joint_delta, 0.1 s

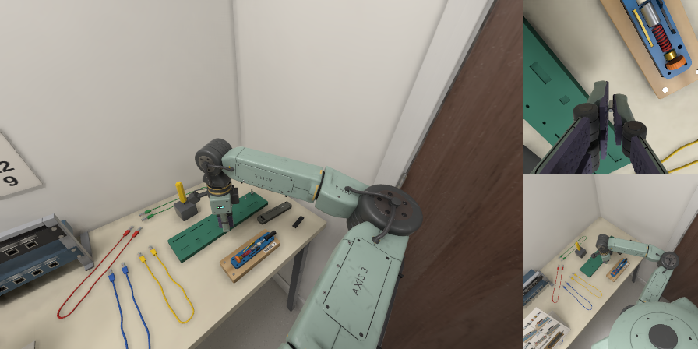R joints 65 100 -79 116 -78 95 -28, 658 -42 100, 2 -1 -100, -99 16 -2, 4. Torso joints 619. Base. Camera 240 -26 567, 79 -25 -57, -30 -95 0

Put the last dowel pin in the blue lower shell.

R584509516585527492653496
